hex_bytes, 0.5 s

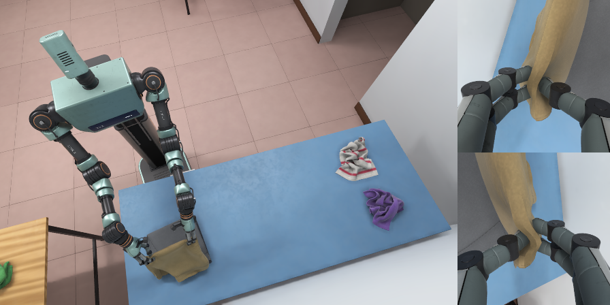R -417 1288 24, 49 76 -43, 15 -55 -82, 1, tips 0 -12 143, 12 5 147, -12 7 145. L -236 1289 105, -1 76 -64, -51 55 66, 3, tips 0 12 142, 12 -8 146, -12 -7 146. Base. Camera 2301, -3 91 40, 100 4 0

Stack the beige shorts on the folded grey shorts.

7ED7A57FD82780A821FFF8008008008008008008008008007F28697F97E08077FBFFF800800800800800800800800800800800800
